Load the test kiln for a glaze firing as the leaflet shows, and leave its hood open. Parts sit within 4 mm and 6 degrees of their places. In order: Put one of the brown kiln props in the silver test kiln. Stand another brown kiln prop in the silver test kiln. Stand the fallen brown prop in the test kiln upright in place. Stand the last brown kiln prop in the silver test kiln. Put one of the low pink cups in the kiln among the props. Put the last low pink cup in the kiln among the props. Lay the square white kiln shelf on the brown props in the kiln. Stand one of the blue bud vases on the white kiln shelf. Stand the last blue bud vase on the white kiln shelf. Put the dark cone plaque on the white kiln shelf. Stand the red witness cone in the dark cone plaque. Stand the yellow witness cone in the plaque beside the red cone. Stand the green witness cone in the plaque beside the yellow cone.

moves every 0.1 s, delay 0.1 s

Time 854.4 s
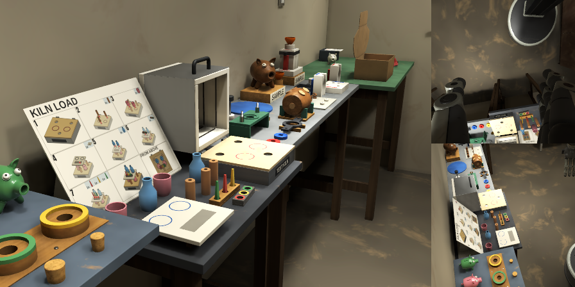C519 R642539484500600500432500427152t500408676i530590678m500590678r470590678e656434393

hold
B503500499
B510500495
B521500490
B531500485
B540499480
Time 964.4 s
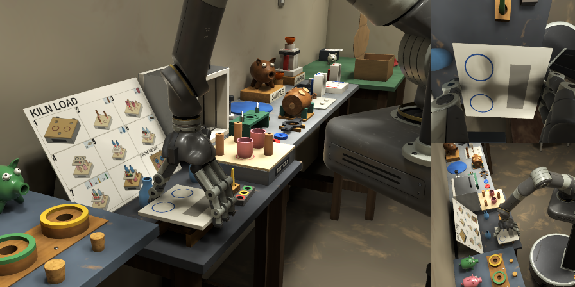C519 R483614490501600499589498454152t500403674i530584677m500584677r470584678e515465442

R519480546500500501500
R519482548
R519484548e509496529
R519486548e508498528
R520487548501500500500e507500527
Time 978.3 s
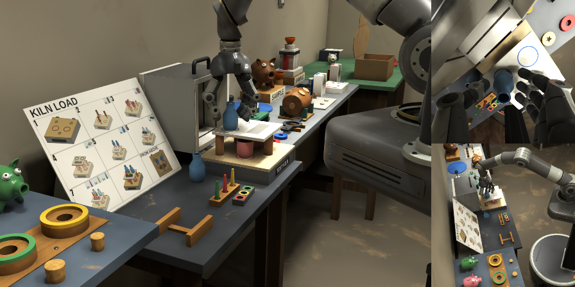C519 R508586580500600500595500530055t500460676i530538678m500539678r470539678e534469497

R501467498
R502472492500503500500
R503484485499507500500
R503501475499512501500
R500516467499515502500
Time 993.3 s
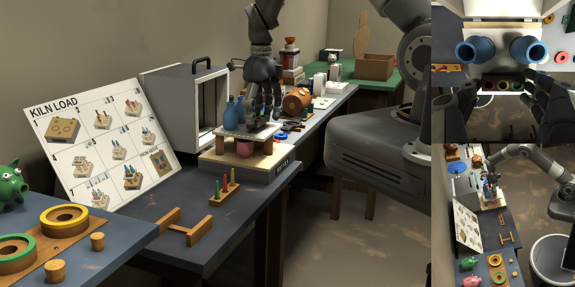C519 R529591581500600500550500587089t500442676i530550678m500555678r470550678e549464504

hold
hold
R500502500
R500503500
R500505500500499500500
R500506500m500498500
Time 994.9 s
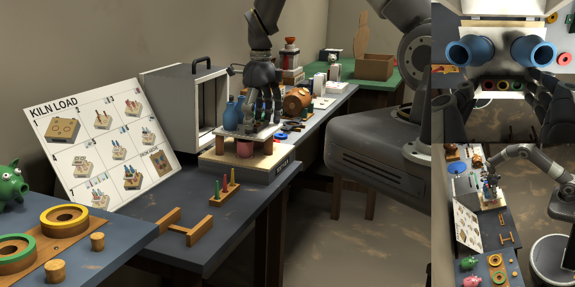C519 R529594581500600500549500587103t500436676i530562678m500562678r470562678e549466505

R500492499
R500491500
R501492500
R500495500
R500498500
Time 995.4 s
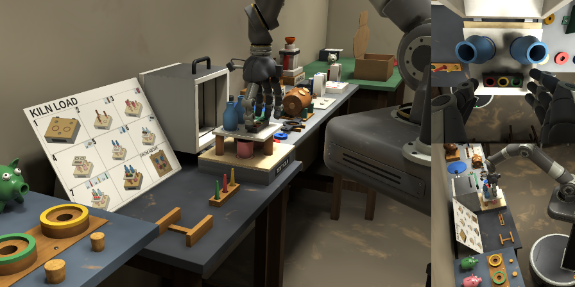C519 R529590581500600500549500587103t500435676i530562678m500562678r470562678e549464504

hold
hold
Rt500498500i500504500m500502500r500504500
Rt500491502i500514499m500509501r500514500
Rt500483502i500540493m500518501r500540493
Rt500479501i500554482m500519501r500549486
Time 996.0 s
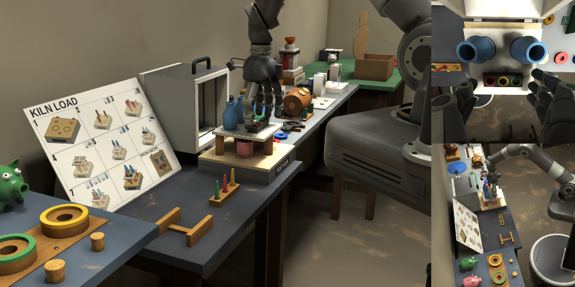C519 R529590581500600500549500587114t500431677i530571678m500568679r470571678e549464504

Rt500482499i500540485m500519499r500541484
Ri500522488r500522487
Ri500508494r500513490
Rt500495499i500507495
Rr500505496
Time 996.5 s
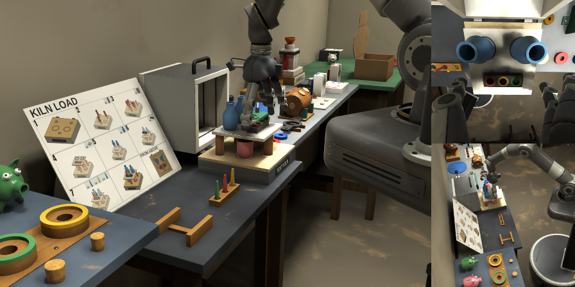C519 R529590581500600500549500587152t500410677i530620660m500590678r470620662e549464504

R500498499500501500500t500507499m500492500r500504496
R499496498500503500500t500512500m500488500r500502498
R497494493500507500500m500489499
R493494487500511500500t500509499m500490499
R490495481500515500500t500508499m500489499
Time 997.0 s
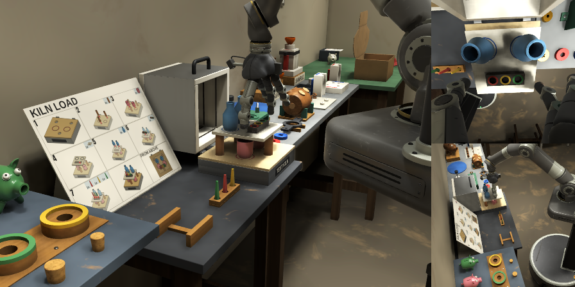C519 R528588579500600500556500583135t500419677i530624657m500578678r470624657e549462502

R489497478500517500500t500507499m500488500
R488499477500518500500t500507499m500488500
R489501477500518499500t500507500m500487501
R488503476500518499500t500507500m500487500
R488503477500518499500t500508500m500488500
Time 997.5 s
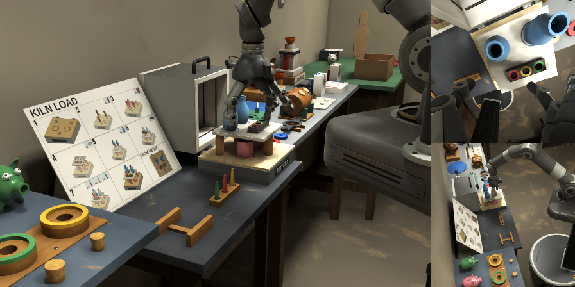C519 R521588567500600501580499559107t500429676i530624657m500560678r470624657e544458493

R488503477500517500500t500509500m500488500
R488504477500517500500t500509500m500488500
R489505477500518499500t500510500m500488500
R488506477500518500500t500510500m500488500
R489507477500517500500t500510500m500488500
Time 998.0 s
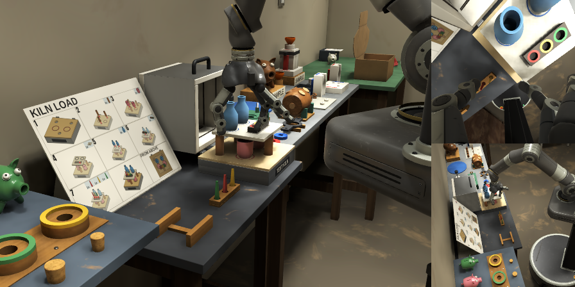C519 R515590554501600501596499528077t500441676i530624657m500542678r470624657e537456483

R489507477500518499500t500510500m500488500
R489507478500518499500t500511500m500488500
R489509478500517500500t500512500m500488500
R489510479499517500500t500512500m500495500
R490511479499518500500t500512500m500495500
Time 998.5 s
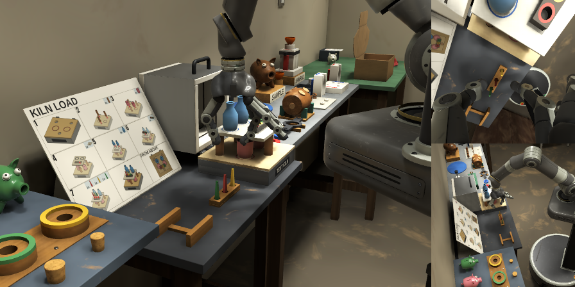C519 R508595541502600500600498494045t500456676i530624657m500524678r470624657e531457475

R490513480500518500500t500512500
R491515481500518499500t500513500
R493517485500516499500t500513500
R494517490500514500500t500502499i500499501m500496498r500499501
R497515494500510500500t500503500i500501500m500500499r500500499
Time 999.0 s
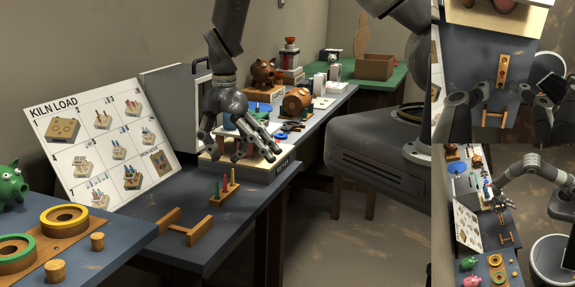C519 R503603532503600499592497461024t500473676i530624657m500521678r470624657e523461468

R499511498500505500500t500502499i500500501m500498499r500499500
R500508500500502500500t500506499i500496504m500495499r500496503
R500505500t500507498i500492507m500492498r500494505
Rt500501500i500501499m500501501r500502499
Rt500500501m500506502
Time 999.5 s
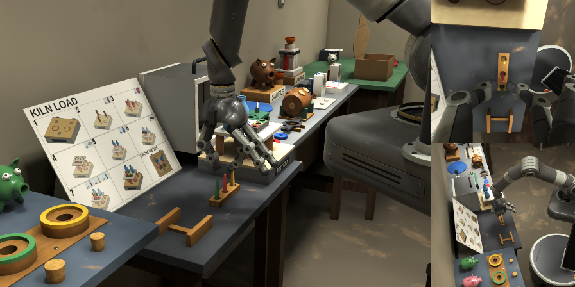C519 R503608531503600499589497454013t500478675i530620661m500514676r470620660e520465469

hold
hold
R500504500m500501500
R500509499
R500514500500500501500
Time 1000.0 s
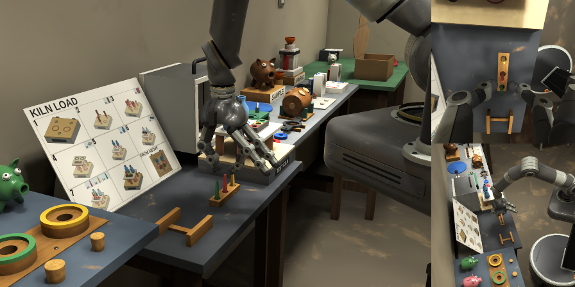C519 R503609530503600499589497454021t500477676i530624657m500521678r470625657e520465469

R500517500
R501514500
R500509500500500500500t500504500m500496500
R500505500t500505500m500495500
Rt500505500m500495500
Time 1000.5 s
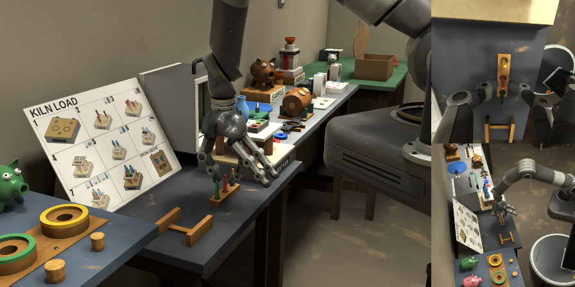C519 R503616530502600499589498454018t500478676i530624657m500519678r470625657e518469472

Rt500505500m500495500
R500500500t500505500m500495500
Rt500505500m500495500
Rt500505500m500495500
Rt500501499m500498499
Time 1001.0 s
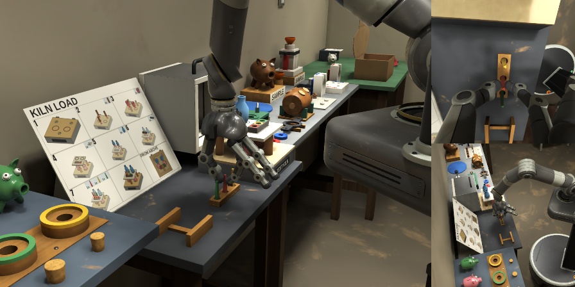C519 R503616530502600499589498454004t500485676i530624657m500513678r470625657e517470472

Rt500501499i500497503m500497498r500497503
Ri500495504r500495504
R500495500i500495504
R501487500
R502476502500497500500i500496503r500496503
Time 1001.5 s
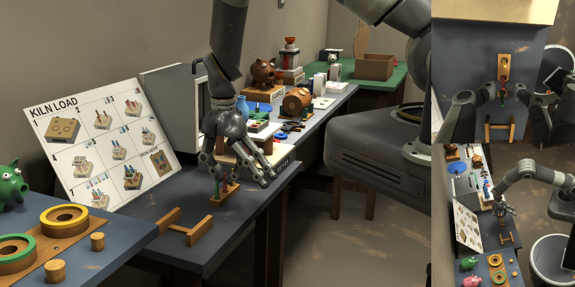C519 R503614530502600499589498454004t500485676i530619661m500512678r470620661e518468471

R503466506500494500500
R506460514500491500500
R511460522500489499500
R514463529499489499500
R516467533499489500500
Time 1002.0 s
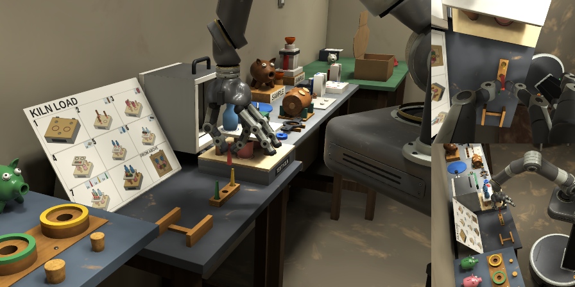C519 R507595538502600499595498468004t500485676i530616664m500512678r470617663e526459469

R517471536500489500500
R519473538500489500500
R520477539500489500500
R520480540500489500500
R520485540500489500500
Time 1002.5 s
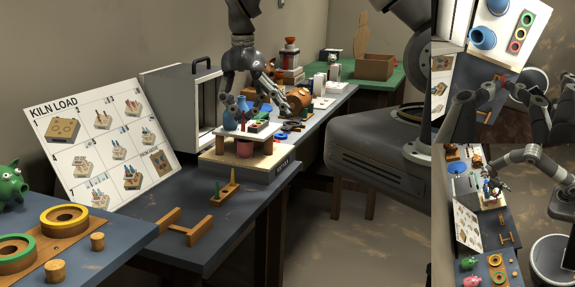C519 R517580559502600499599498489004t500485676i530616664m500512678r470617663e535456478

R519490538500490500500
R514500529500492500500
R509509518500495500500
R504512508501498500500
R501510502
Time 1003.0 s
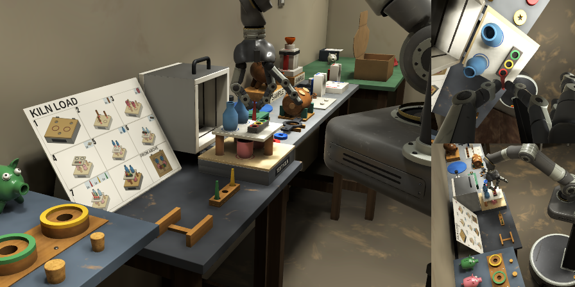C519 R525579574503600499600497504004t500485676i530616664m500512678r470617663e539460490

R500507499
hold
R499501500500500500500
hold
hold
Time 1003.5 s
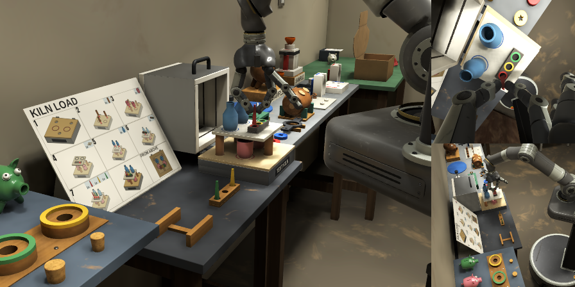C519 R525582574503600500600497504004t500485676i530616664m500512678r470617663e538461492

hold
R500501500500498500500
R499501500500496500500
R499501500500497500500
R499501500
R500502500
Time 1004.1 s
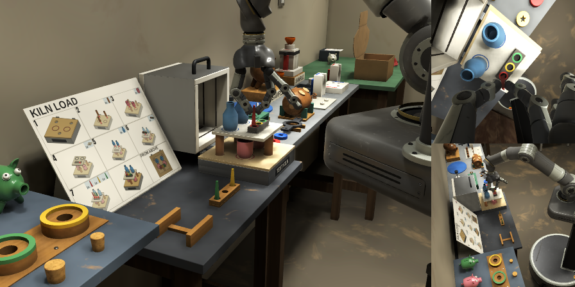C519 R524582574503600500600497508004t500485676i530616664m500512678r470617663e538461492

R500503500
R500503500
R500503500
R501503500
R501502500
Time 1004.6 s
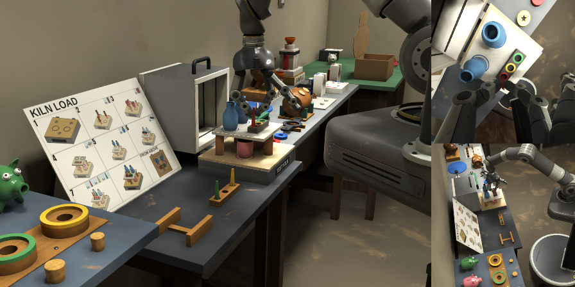C519 R524584574503600500600497508004t500485676i530616664m500512678r470617663e538462492

R500501501
hold
R500501500
hold
hold
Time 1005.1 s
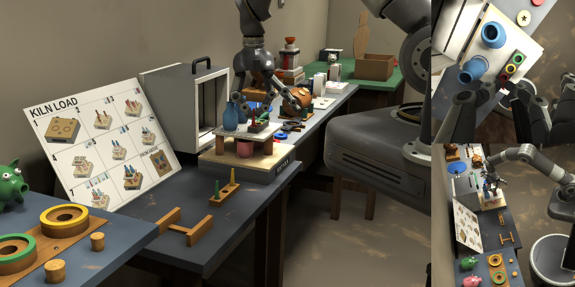C519 R524585575503600500600497508004t500485676i530616664m500512678r470617663e538462493

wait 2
R500501500m500499500r500499501
R500502500t500501500r500499500
Rt500499500m500501500r500501500
R500501500t500497500m500502500r500501499
Rt500496500m500503500
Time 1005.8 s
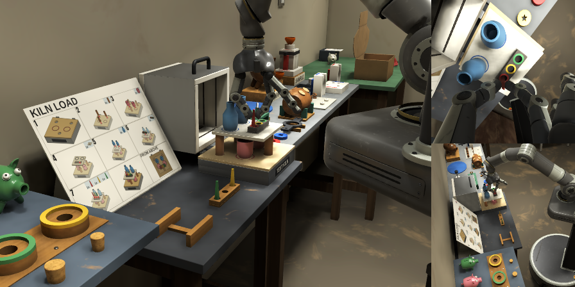C519 R524585575503600500600497508006t500484676i530616664m500513678r470618663e537463493

Rt500495500m500505500r500498501
Rt500494500i500504497m500506500r500501499
Ri500506495m500505500r500505496
Ri500507495
Ri500505496m500502500r500506495
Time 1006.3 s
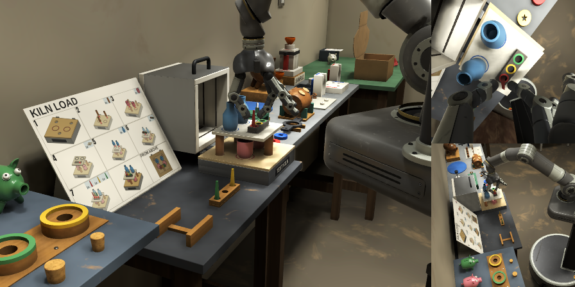C519 R524585575503600500600497508019t500478676i530620661m500520678r470612667e537463493

Rr500514488
R501495500i500501499
R500489499
R499481498500501500500r500505496
R497479494500503500500r500504496
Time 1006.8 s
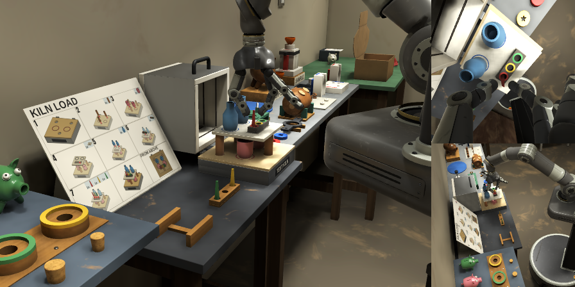C519 R524582574503600500600497508021t500477676i530624658m500521678r470622659e538462492

R493491484500506500500r500502498
R488507473500510500500
R484519466500514500500
R483525464500516500500
R483528464500516499500
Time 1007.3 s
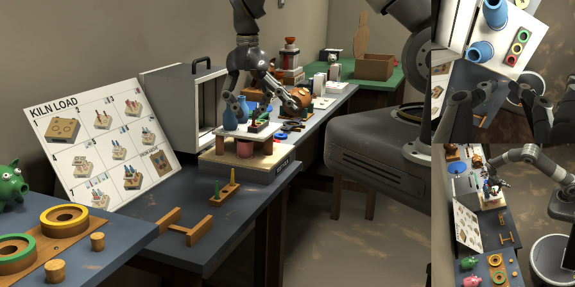C519 R518584561502600500599498489021t500477676i530624657m500521678r470625657e536458484

R484530465500515499500
R485531467500515500500
R486531470500515501500
R490529476500513500500
R493524484500509500500
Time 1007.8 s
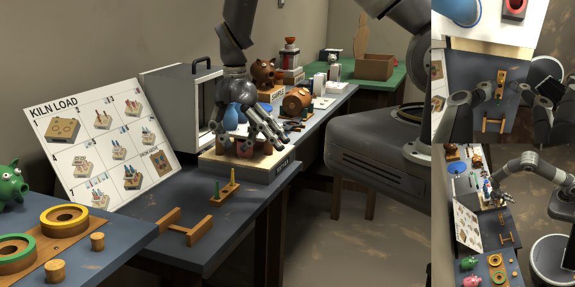C519 R509602542503600499591497459021t500477676i530624657m500521678r470625657e524464475

R496517492500505500500
R499511498
R501506500
R501503500
R500501500
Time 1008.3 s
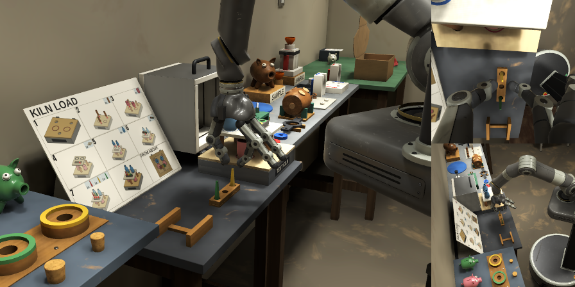C519 R509608540503600499589497454021t500477676i530624657m500521678r470625657e521467475

hold
hold
hold
R499504500500501501500
R498508500
R499513500499501500500
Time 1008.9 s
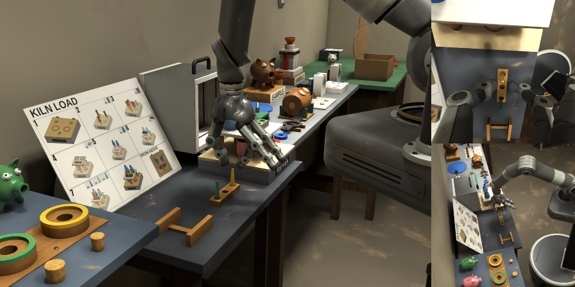C519 R508609540502600499589498454021t500477676i530624657m500521678r470625657e521467476

R500516500
R500514501
R500509500t500504500m500496500
R500505500t500505500m500495500
R500503500t500505500m500495500
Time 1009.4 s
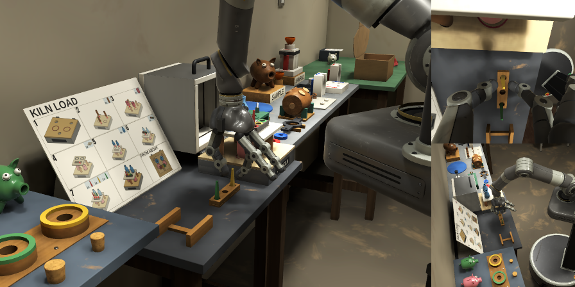C519 R508616540502600498588497453018t500478676i530624657m500520678r470625657e519472479

Rt500505500m500495500
Rt500505500m500495500
Rt500505500m500495500
Rt500505500m500495500
Rt500501500m500499500
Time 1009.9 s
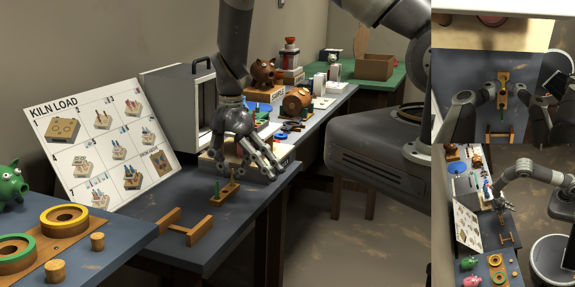C519 R508616540502600498588497453004t500485676i530624657m500513679r470625657e519472479

Rt500501499i500498502m500496498r500497502
R500499500i500495504r500495505
R500494500t500503499i500494505m500495498r500494505
R501487500r500494505
R506478502500497500500i500496503
R512471505500495500500
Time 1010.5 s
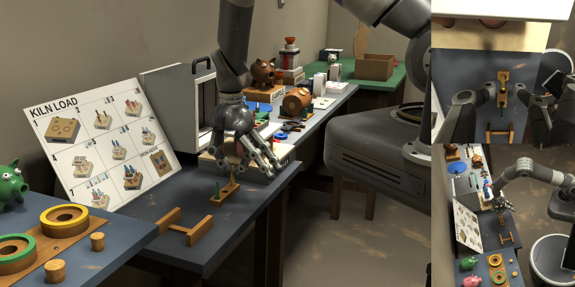C519 R508614541502600498588497453003t500485676i530619662m500512678r470619662e520470478

R520465509500493500500
R526462513500491500500
R527460516500490500500
R527461519500490499500
R524461522500490499500
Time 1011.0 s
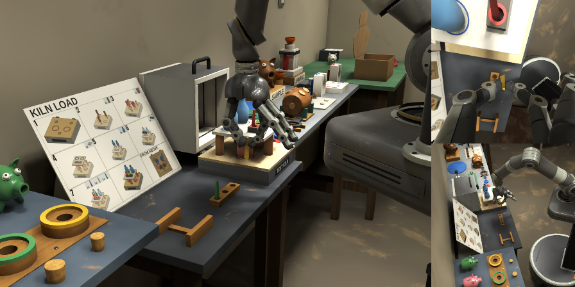C519 R519594546502600499594498467003t500485676i530616664m500512678r470617664e531457476

R521462526500490499500
R516464531500490500500
R511466535499490500500
R505471540499490499500
R500480543500491500500
